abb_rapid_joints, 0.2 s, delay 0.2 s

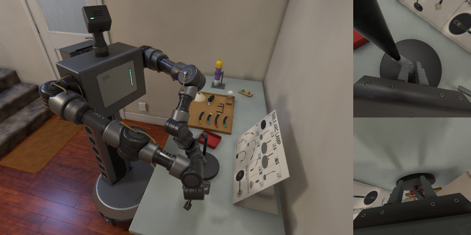R joints 78 -3 -111 20 -62 55 13, 623 -30 48, -24 63 -74, -94 -35 0, 44. L joints 95 -11 -134 84 -71 -12 -129, 574 104 48, 39 37 -84, 70 -71 0, 16. Torso joints 709. Base. Camera 858 -532 863, -46 64 -62, 81 59 0
T_ROB_R: MoveAbsJ [77.8,-3.2,-110.7,20.2,-62.3,55.3,12.6], vmax, fine, tool0;
T_ROB_R: g_MoveTo 43.7;
T_ROB_L: MoveAbsJ [95.3,-10.7,-133.6,83.7,-71.1,-11.6,-128.8], vmax, fine, tool0;
T_ROB_L: g_MoveTo 16.3;
Set_torso [709.1];
Set_base [0.0,0.0,0.0];

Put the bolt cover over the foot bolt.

T_ROB_R: MoveAbsJ [77.8,-3.3,-110.9,20.2,-62.1,55.5,12.9], vmax, fine, tool0;
T_ROB_L: MoveAbsJ [95.2,-10.7,-133.7,82.9,-71.0,-11.1,-129.6], vmax, fine, tool0;
T_ROB_L: g_MoveTo 0.0;
